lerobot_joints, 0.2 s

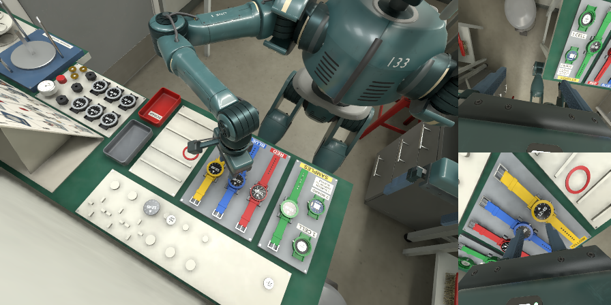R joints 88 42 -84 108 -90 96 -80, 431 -158 56, -1 -1 -100, -55 -84 1, 45. L joints 105 60 -78 123 -69 107 -113, 343 232 179, 0 0 -100, 0 -100 0, 110. Torso joints 299. Base. Camera 676 -68 622, -44 -17 -88, -51 85 9
{"right_j1.pos": 87.9, "right_j2.pos": 41.9, "right_j3.pos": -83.8, "right_j4.pos": 108.3, "right_j5.pos": -89.9, "right_j6.pos": 95.8, "right_j7.pos": -80.4, "right_grip.pos": 41, "left_j1.pos": 105.3, "left_j2.pos": 59.9, "left_j3.pos": -77.7, "left_j4.pos": 123.1, "left_j5.pos": -68.9, "left_j6.pos": 106.7, "left_j7.pos": -112.8, "left_grip.pos": 100, "t1.pos": 299.4, "forward.pos": 0.0, "left.pos": 0.0, "turn_left.pos": 0.0}

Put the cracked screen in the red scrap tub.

{"right_j1.pos": 88.8, "right_j2.pos": 33.8, "right_j3.pos": -84.6, "right_j4.pos": 105.2, "right_j5.pos": -89.6, "right_j6.pos": 95.3, "right_j7.pos": -75.3, "right_grip.pos": 41, "left_j1.pos": 105.6, "left_j2.pos": 59.8, "left_j3.pos": -77.5, "left_j4.pos": 122.9, "left_j5.pos": -68.5, "left_j6.pos": 107.0, "left_j7.pos": -112.8, "left_grip.pos": 100, "t1.pos": 296.6, "forward.pos": 0.0, "left.pos": 0.0, "turn_left.pos": 0.0}
